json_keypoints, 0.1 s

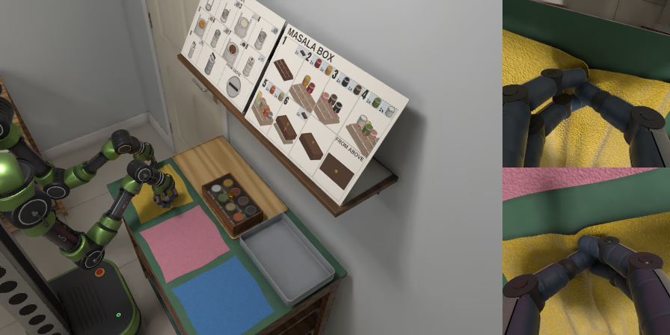R 514 -110 30, 0 -1 -100, -99 15 0, 0, tips 0 -1 142, 12 1 146, -12 8 144. L 520 99 29, 0 0 -100, 99 13 0, 0, tips 0 -2 141, 12 -9 143, -12 -2 146. Base. Camera 228 -1177 1343, 38 58 -72, 84 -55 0
{"right": {"points": [514.5, -109.6, 150.0, 524.3, -111.9, 30.0, 504.5, -109.0, 30.0], "thumb": [0.0, -1.5, 141.7], "index": [11.5, 1.2, 145.8], "middle": [-11.5, 8.3, 143.6]}, "left": {"points": [520.0, 98.9, 149.4, 530.2, 100.6, 29.4, 510.4, 97.9, 29.4], "thumb": [0.0, -1.8, 141.5], "index": [11.5, -8.7, 143.1], "middle": [-11.5, -2.3, 145.6]}, "base": [0.0, 0.0, 0.000]}

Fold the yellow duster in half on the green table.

{"right": {"points": [512.9, -109.8, 162.4, 522.5, -112.1, 42.4, 502.8, -109.2, 42.4], "thumb": [0.0, 11.8, 134.8], "index": [11.5, -13.0, 138.4], "middle": [-11.5, 0.9, 140.7]}, "left": {"points": [518.9, 98.5, 161.8, 529.0, 100.1, 41.8, 509.2, 97.5, 41.7], "thumb": [0.0, -14.0, 133.7], "index": [11.5, -2.5, 140.5], "middle": [-11.5, 12.4, 138.1]}, "base": [-0.1, -0.1, 0.000]}
